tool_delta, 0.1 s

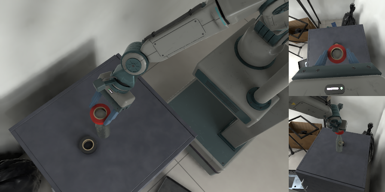R -62 811 287, -43 82 -38, -67 0 75, 60. Camera 1028, 8 92 39, 100 -9 0

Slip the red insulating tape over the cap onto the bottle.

R487499517500500500490
